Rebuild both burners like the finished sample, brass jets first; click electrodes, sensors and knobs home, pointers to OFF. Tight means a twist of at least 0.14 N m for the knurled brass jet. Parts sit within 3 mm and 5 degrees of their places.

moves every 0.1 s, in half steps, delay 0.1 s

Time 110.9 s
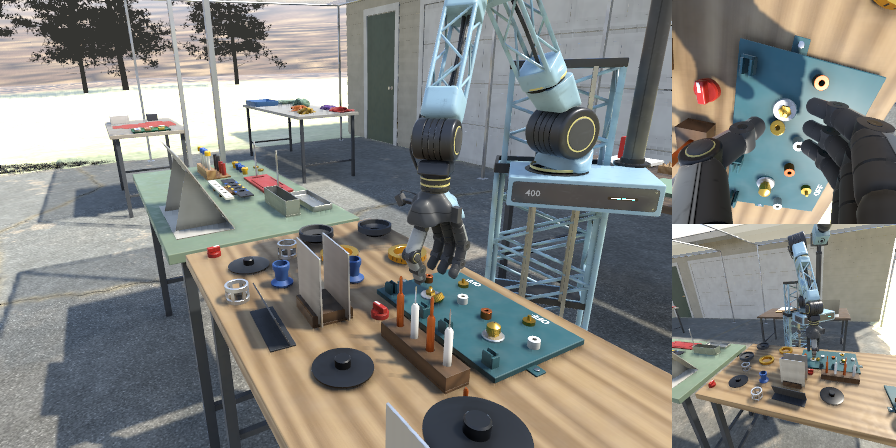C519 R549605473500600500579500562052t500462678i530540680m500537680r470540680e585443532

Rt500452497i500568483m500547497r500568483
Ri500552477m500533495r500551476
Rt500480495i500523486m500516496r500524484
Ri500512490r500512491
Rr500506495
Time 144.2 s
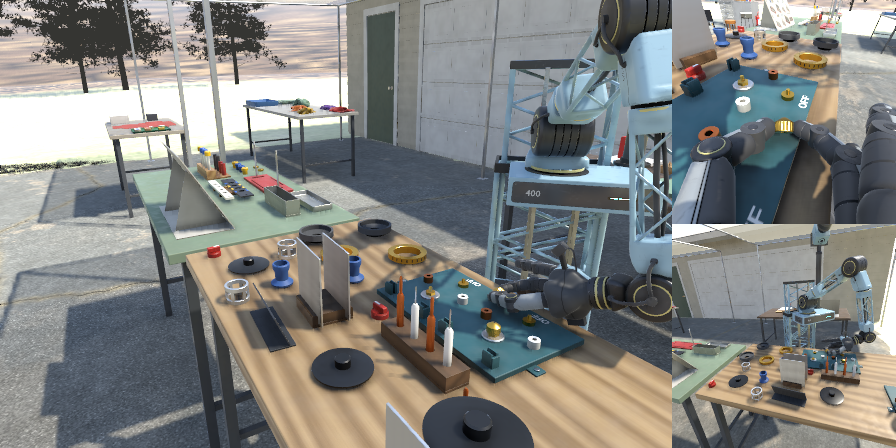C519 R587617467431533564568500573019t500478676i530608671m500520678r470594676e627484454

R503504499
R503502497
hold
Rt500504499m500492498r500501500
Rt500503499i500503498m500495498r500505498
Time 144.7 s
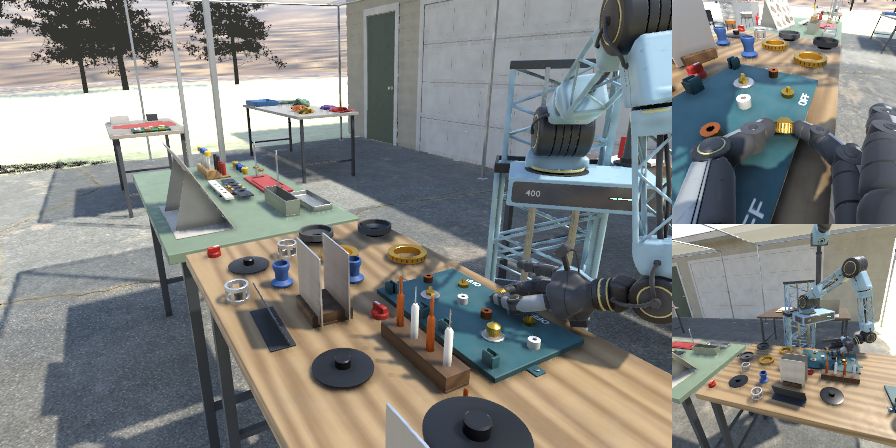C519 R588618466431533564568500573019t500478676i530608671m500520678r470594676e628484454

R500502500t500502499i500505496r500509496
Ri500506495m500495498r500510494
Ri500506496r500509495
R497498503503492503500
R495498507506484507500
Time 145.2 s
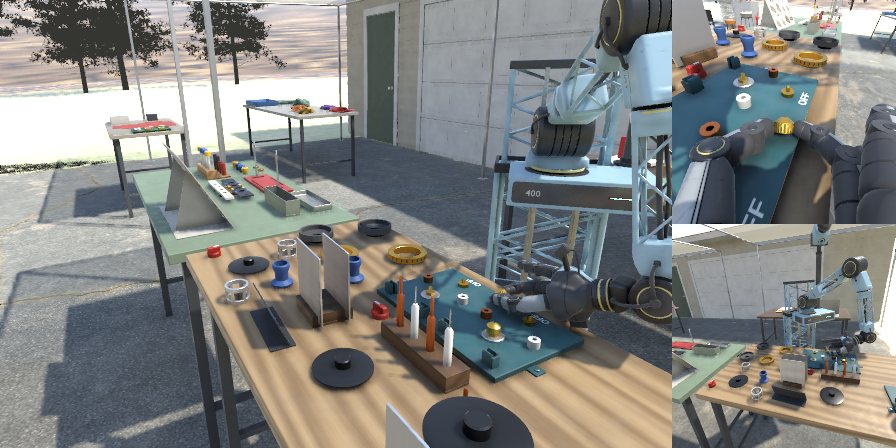C519 R588618466430533564568500574020t500477676i530610669m500520678r470606670e628485453

R496500509507478509500
R496500509507474511500
R496502511507474511500
R496502509505478508500t500504499i500501499m500493498r500498501
R500502504502488505500m500494498
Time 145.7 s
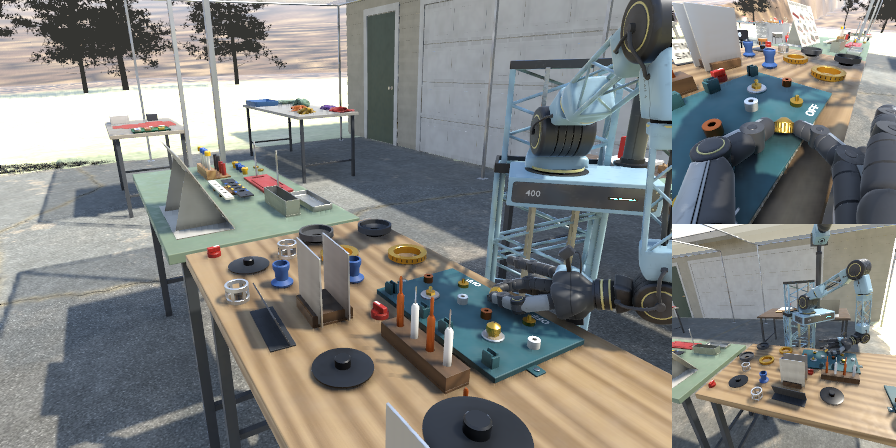C519 R586618468416522549550500586020t500477676i530613667m500520678r470608669e636488450

R502502501
R503502497
R505500498i500504497r500501500
R505500498
R505502498
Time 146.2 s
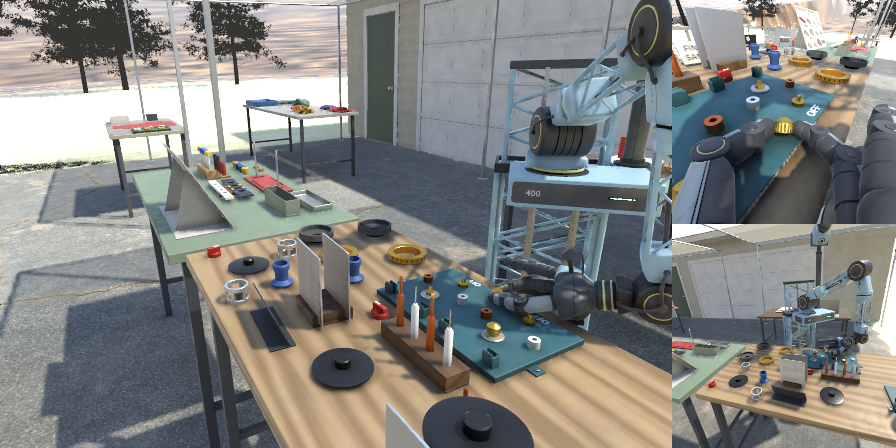C519 R587618468414521547548500588019t500477676i530611668m500520678r470607670e639490449

hold
hold
hold
Rt500502500i500502499m500497499
Rt500500499i500501500m500499500
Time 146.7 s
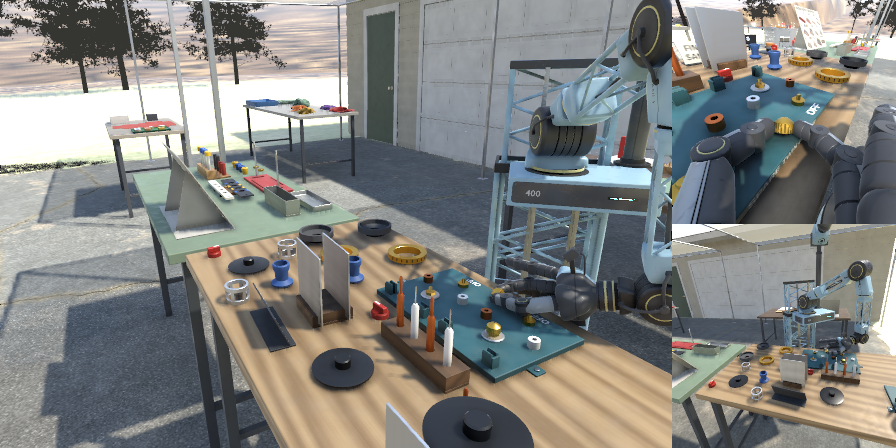C519 R587619468414521547548500588019t500477676i530612668m500520678r470607670e639490449

R500498500t500499500m500501500
Ri500499501
Rt500499500m500501500
Rt500498500m500501500
Rt500494500i500501499m500505500r500501499
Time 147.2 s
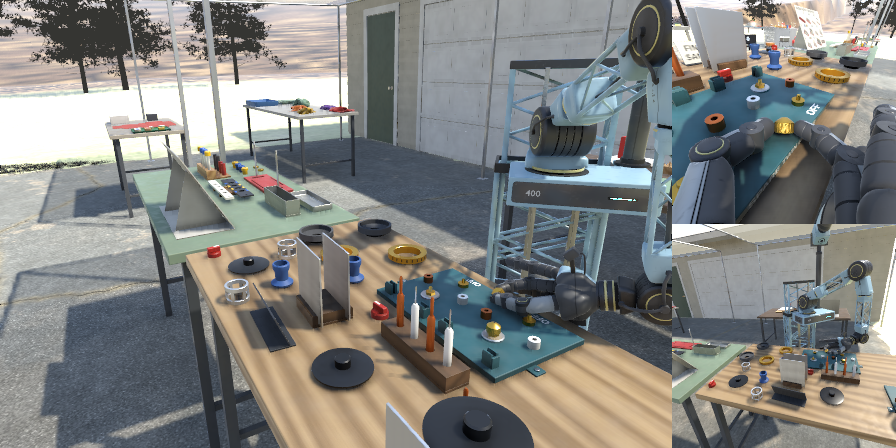C519 R587618468414521547548500588023t500476676i530611668m500522678r470607670e639490449

Rt500493500i500507495m500506500r500509494
Ri500510492r500513491
Ri500510492m500503500r500513490
Ri500507494r500509493
Ri500504496
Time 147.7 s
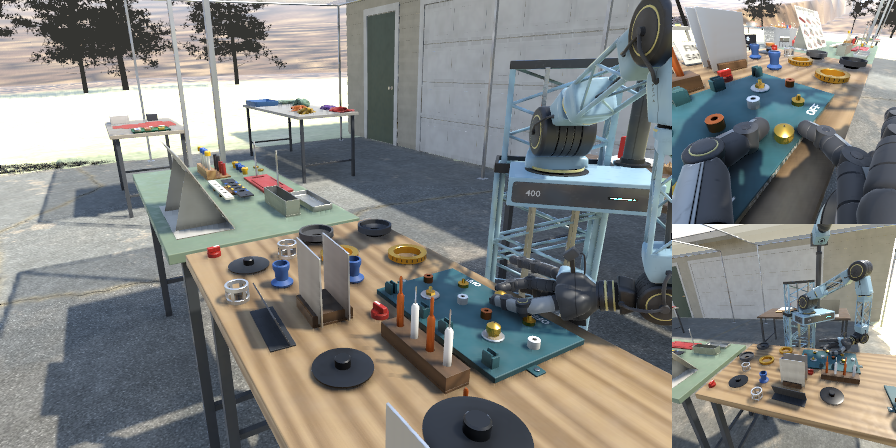C519 R587618468414521547548500588035t500469676i530621660m500528678r470620661e639490449

Ri500503497r500505496
hold
hold
hold
R500482500r500502498
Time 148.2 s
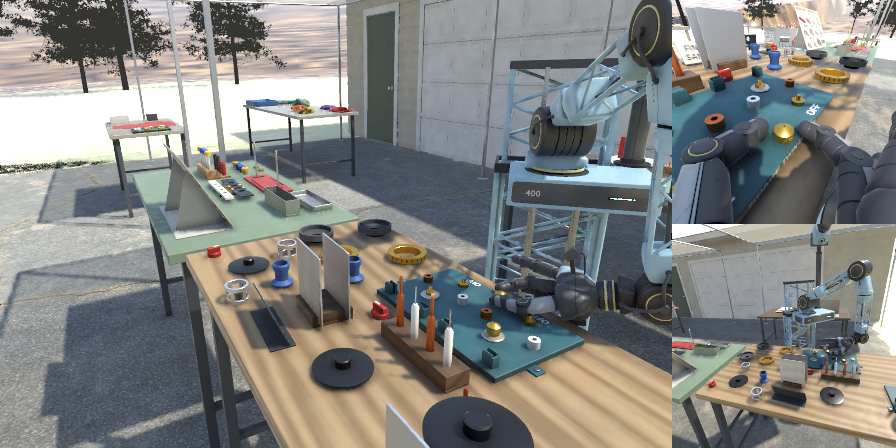C519 R587618468414521547548500588036t500469676i530624657m500528678r470623659e639490449

R500462500
R500442500499502497500
R498432499498504495500
R498448499493512489500
R498472499489520483500
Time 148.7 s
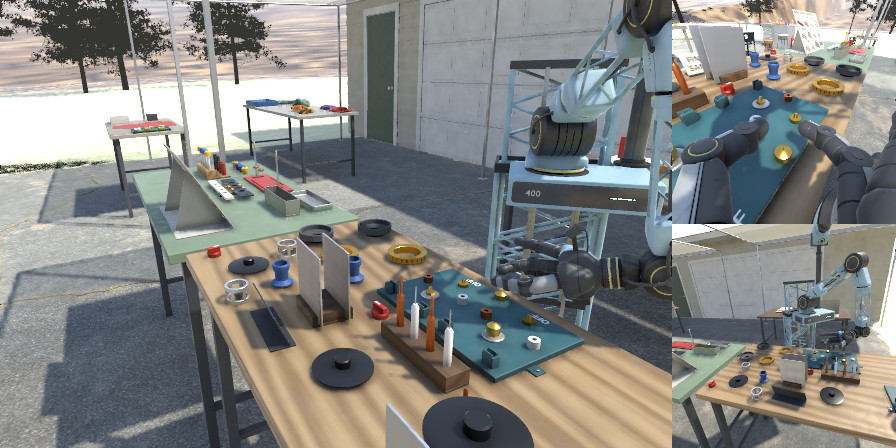C519 R587606468416524548550500587036t500469676i530624657m500528678r470623659e639478456

R495488496487526478500
R495492496483530477500
R494494498479532475500
R494496498478532474500
R494496500475534476500
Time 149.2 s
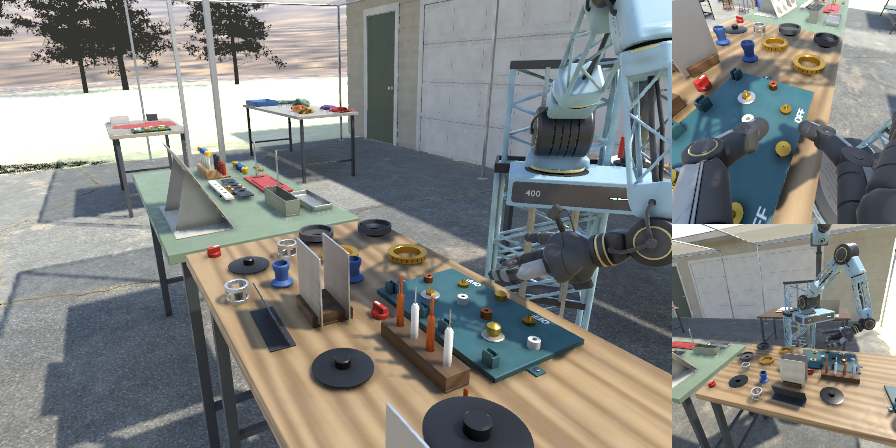C519 R587603467438548561570500571036t500469676i530624657m500528678r470623659e627464468

R494494500474534477500
R496494500474532479500
R495496502471532481500
R495496502470532482500
R495496502470532484500
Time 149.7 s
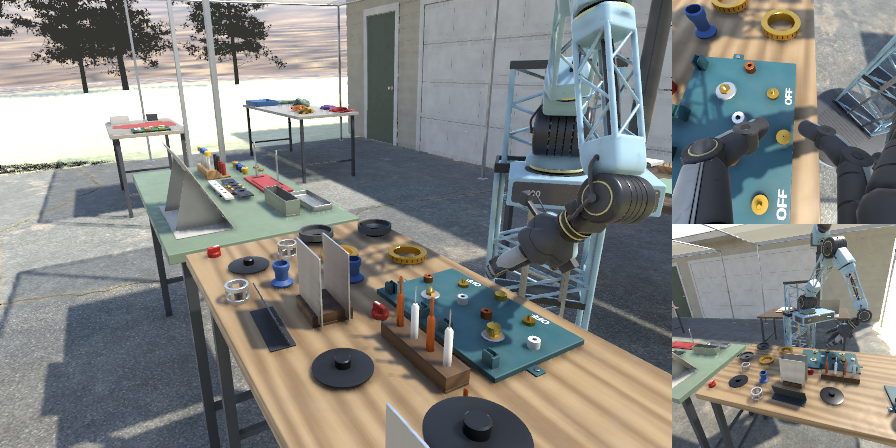C519 R586602467468573560588501547036t500469676i530624657m500528678r470623659e615454483

R497496503469534486500
R496496505468534488500
R496496505467532490500
R496498505467532492500
R498498506466532494500
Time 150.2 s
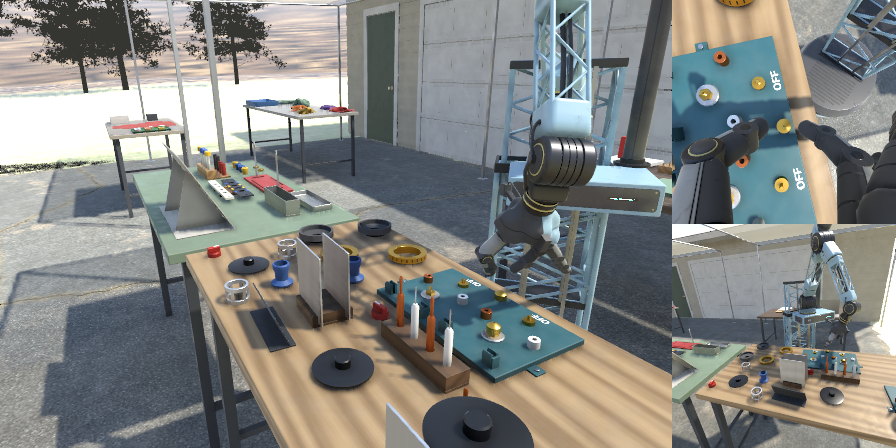C519 R586602468492591541598501517036t500469676i530624657m500528678r470623659e609445500

R498498506465532495500
R500498506467532498500
R500498506466530500500
R500498506469528503500
R500498506473524503500
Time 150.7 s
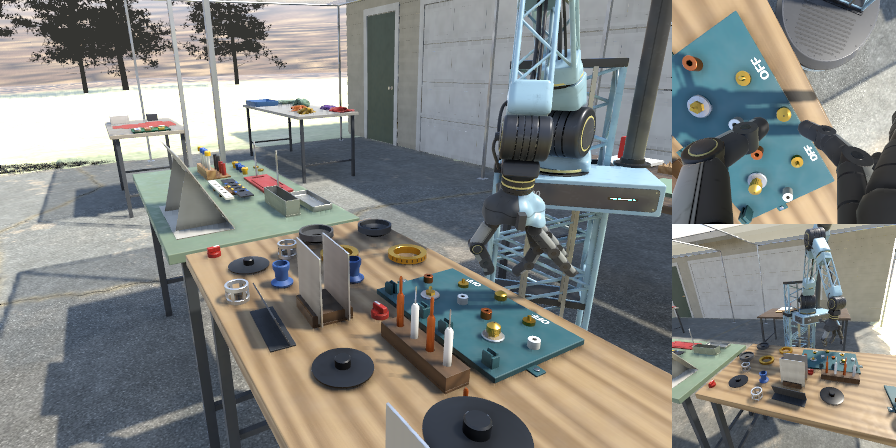C519 R586602468501599512599501488036t500469676i530624657m500528678r470623659e610437516

R501500503482516502500
R499500502489510502500
R502500501
R502500501498502499500
hold
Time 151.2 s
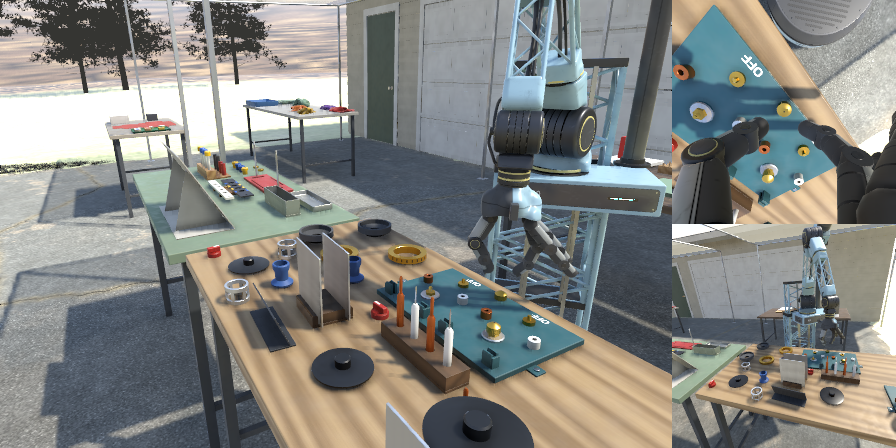C519 R586602469500600500597500476036t500469676i530624657m500528678r470623659e612434522

hold
Rm500501500
Rt500491504i500496504m500509503r500498502
Rt500471506i500485511m500529505r500487509
Rt500452504i500473518m500543503r500480514
Rt500449498i500472517m500551497r500475515
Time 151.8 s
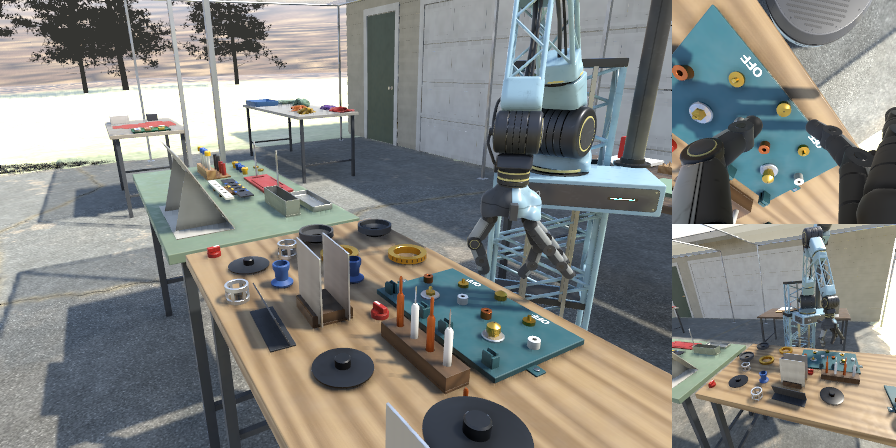C519 R586602469500600500597500476069t500453681i530616664m500546683r470614666e612434522

Rt500464495i500480511r500486508
Rt500479494i500489505m500520495r500495501
hold
Rr500503497
R500500500500502500500t500499499i500498500m500499500r500497499
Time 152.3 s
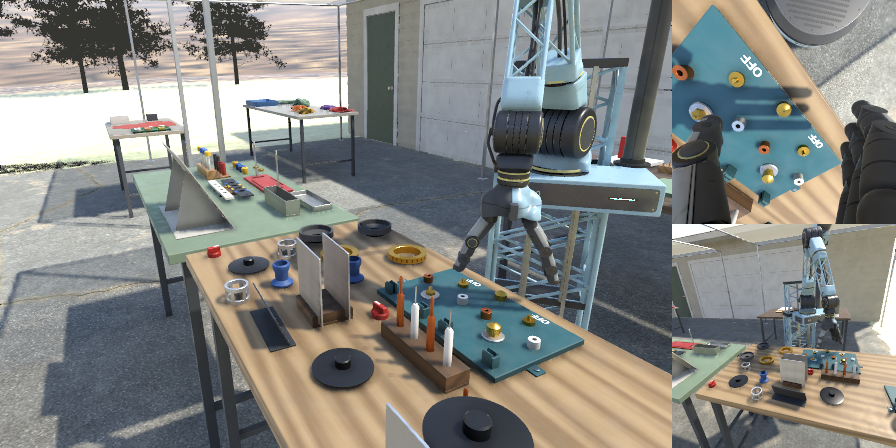C519 R586602469500600500597500476152t500409677i530590678m500590678r470592678e612434522

R500500500500510500500t500504499i500495500m500495500r500493501
R500502500500524500500t500507499i500492500m500491500r500489501
R500506500500548500500t500509499i500491500m500490500r500490500
R500508500499572497500t500510499i500490499m500490499r500489499
R500508500499590497500t500509500i500490500m500490500r500490500
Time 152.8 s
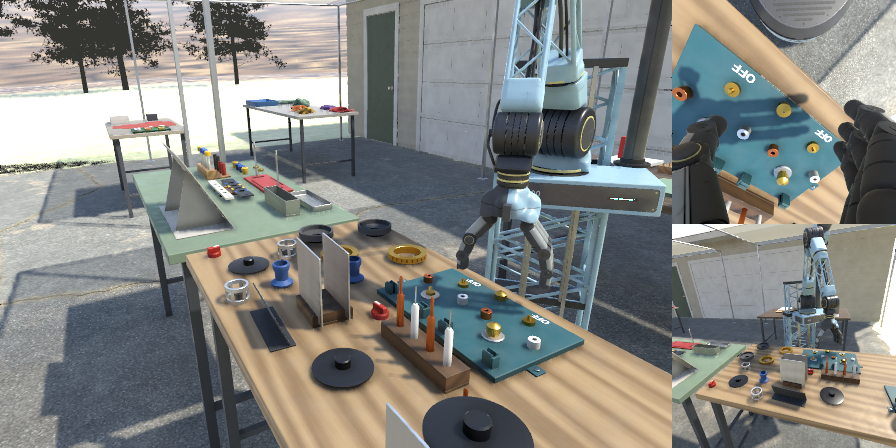C519 R586603468500600499587500451139t500417676i530580679m500579678r470580679e613434521

R499506502499600497500t500508500i500490500m500490500r500490500
R502506501498604499500t500506500i500490500m500490500r500490500
R500506500498604499500t500506500i500489500m500489500r500489500
R500506500498602499500t500507500i500489500m500489500r500489500
R499508502497602501500t500508500i500489500m500488500r500488500
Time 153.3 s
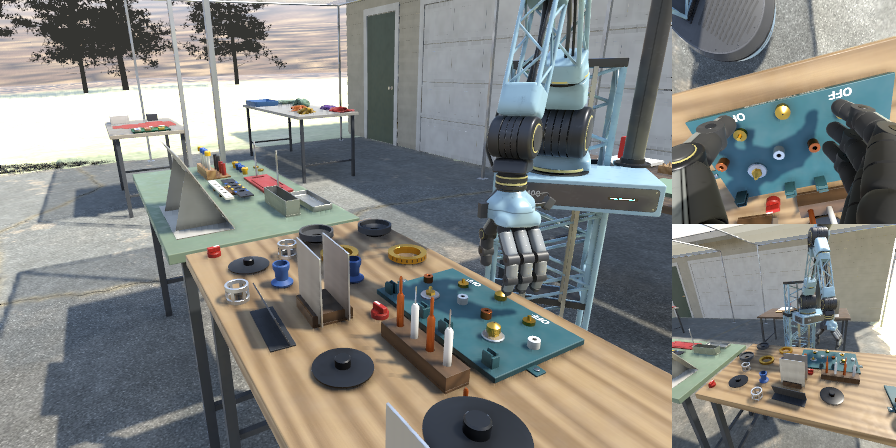C519 R586604468501600497510497401112t500428676i530564678m500563678r470564678e618434516

R502508501497600501500t500509500i500489500m500488500r500488500
R502506501497598501500t500509500i500489500m500488500r500488500
R500506500499592502500t500510500i500488500m500489500r500489500
R500506500499584502500t500510500i500488500m500489500r500489500
R500506500499562502500t500510500i500488500m500488500r500489500
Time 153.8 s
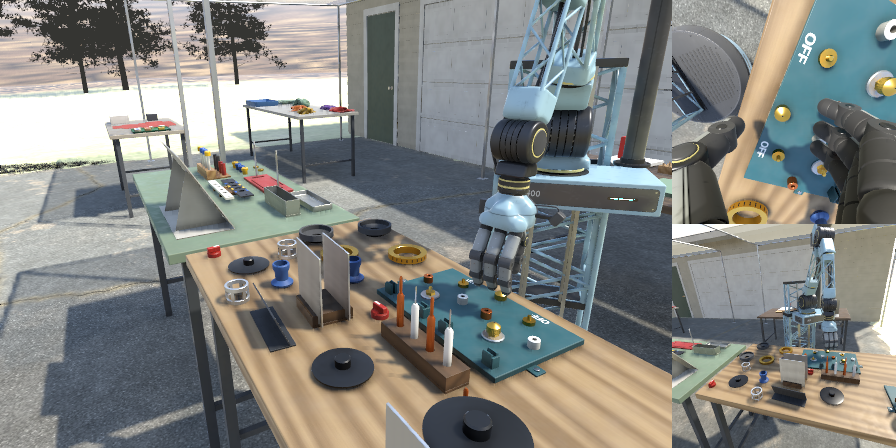C519 R586606469497600496427495432083t500440676i530547678m500546678r470546678e627435509

R500508500499538502500t500510500i500488500m500488500r500488500
R500506500499520502500t500510500i500488500m500488500r500488500
R502504501t500511500i500495500m500495500r500495500
Rt500511500i500495500m500496500r500495500
Rt500512500
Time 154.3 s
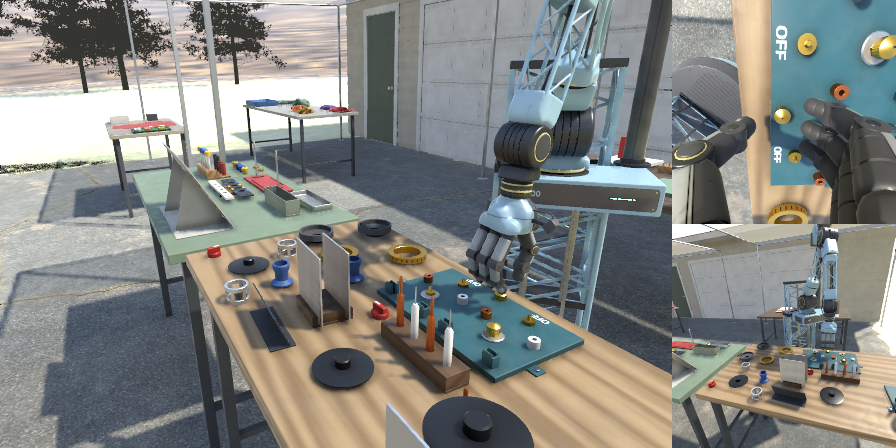C519 R586608469495600497411494454054t500454676i530532678m500532678r470532678e631436505

Rt500512500
Rt500503499i500498500m500498500r500498500
Rt500502500i500499500m500499500r500499500
Rt500503500r500501500
Rt500503500m500499500r500500499
Rt500506498i500498499m500498499r500498499
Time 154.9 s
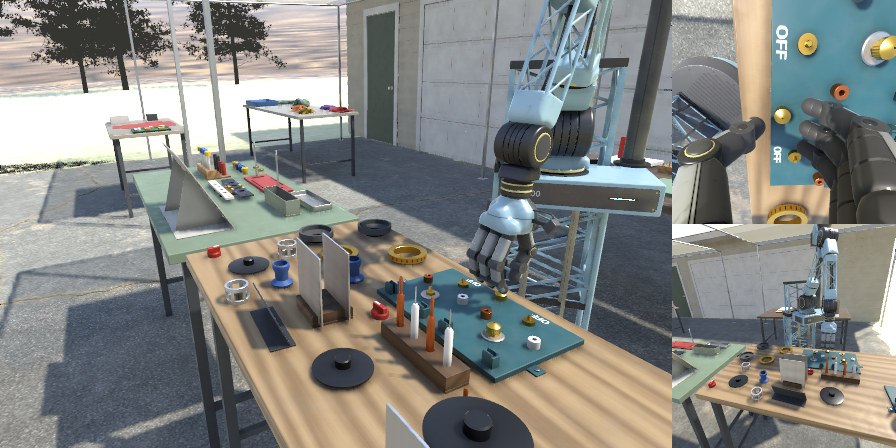C519 R586608469494600497412494454041t500465676i530529678m500529678r470529678e631436505

Rt500503500i500501500m500501500r500501500
Ri500501500m500501500r500501501
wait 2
R500506500
R500514500t500502500i500499500m500499500r500498500
R500528500t500504500i500496500m500496500r500496500
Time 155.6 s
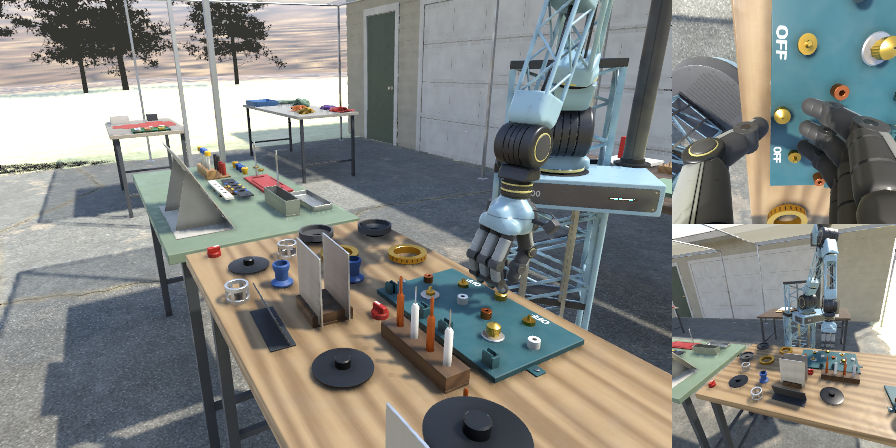C519 R586608469494600497412494454037t500469676i530529678m500529678r470530678e630436504

R500538500t500504499i500498500m500499500r500498499
R500534500t500501500r500499500
R500522500t500501500m500501500r500499500
R500512500t500503499i500498500m500498500r500498500
R500504500t500501500
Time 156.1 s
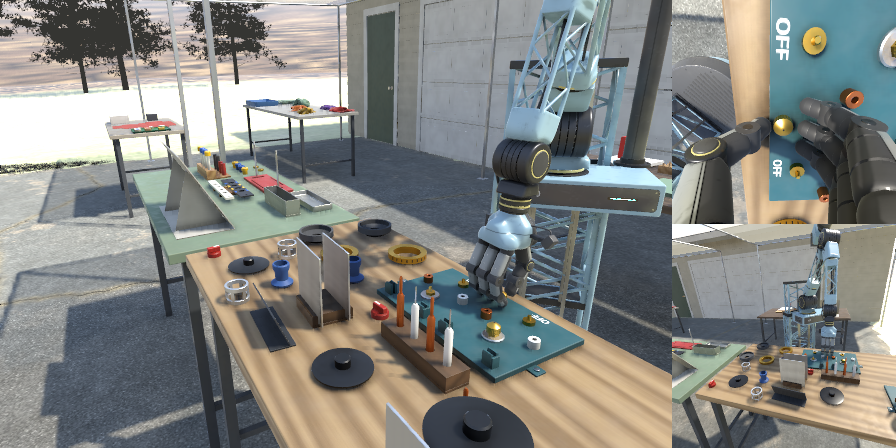C519 R586616469494600497412494454033t500472676i530527678m500528678r470527678e625441498

Ri500499500r500499500
hold
R502502501501500498500t500504500i500496500m500497500r500496500
Ri500495500m500496500r500495500
Rt500505500m500496500
Rt500505500i500495500m500496500r500495500
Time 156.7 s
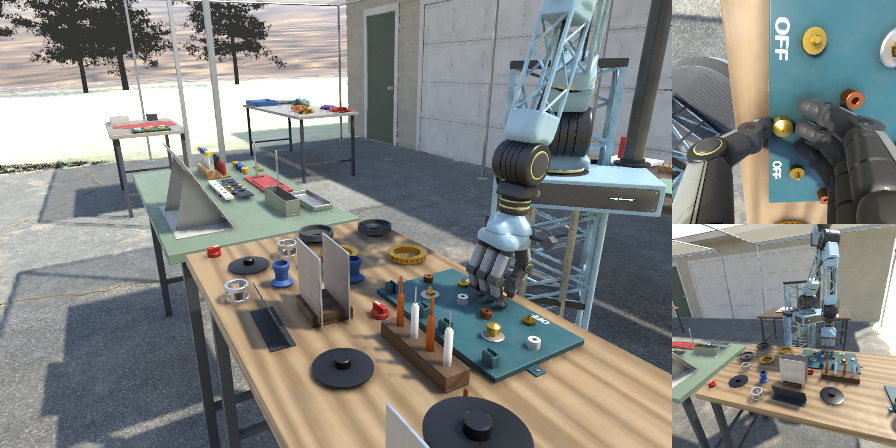C519 R586616468494600497412493454026t500475676i530524678m500524678r470524678e625441498

Rt500499500i500495500m500496500r500495500
Rt500499500i500495500m500501500
Ri500495500r500495500
Ri500495500r500495500
hold
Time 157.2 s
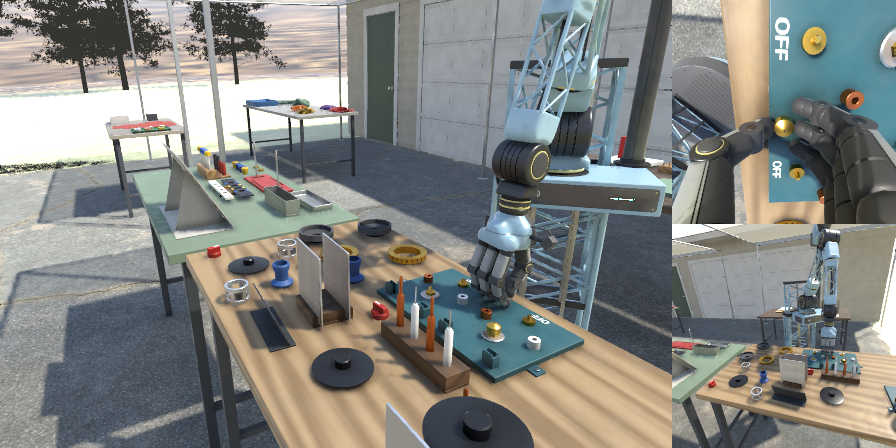C519 R586616468494600497412493454024t500476676i530517678m500523678r470518678e625441498

Ri500495500r500495500
Ri500495500r500495500
hold
Ri500495500r500495500
Ri500495500r500495500
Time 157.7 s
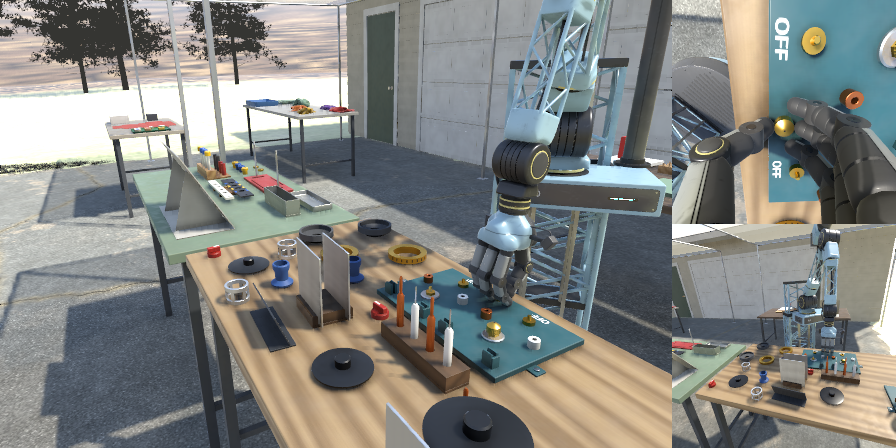C519 R586616468494600497412493454025t500476676i530511678m500524678r470512678e625441498

hold
Rt500503499i500500499m500498500r500500499
Rt500507498i500499499m500496499r500499499
Rt500509497i500498499m500495499r500498499
hold
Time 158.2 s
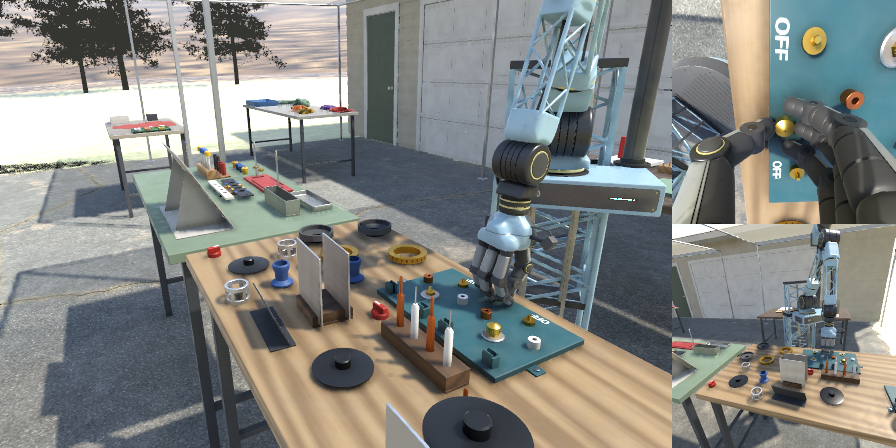C519 R586616468495600497412494454022t500478675i530508677m500523678r470508677e625441498

hold
Rt500505499
hold
hold
R500488500m500494499
